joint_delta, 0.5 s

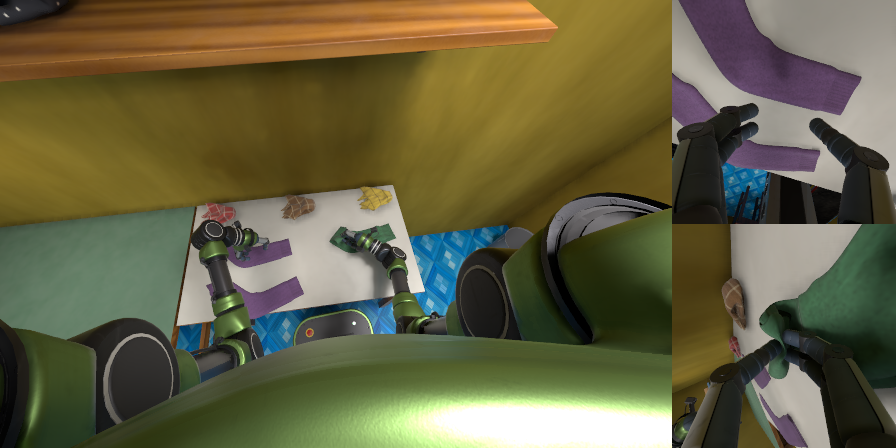R joints 15 -10 69 111 -66 53, 476 -126 42, 58 57 -59, -42 -41 -81, 0, tips 0 -11 146, 12 7 147, -12 6 147. L joints 14 -3 101 40 -95 97, 452 240 112, 0 0 -100, 27 -96 0, 56, tips 0 37 145, 12 -36 146, -12 -36 146. Torso joints 740. Base. Head -11 63. Camera 95 -12 945, 45 -9 -89, -19 -98 0

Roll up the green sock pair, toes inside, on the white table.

R514506473510472477500t500527485i500480490m500481490 L500500500500500500501t500501500i500499500m500500500 B500500500 E500500
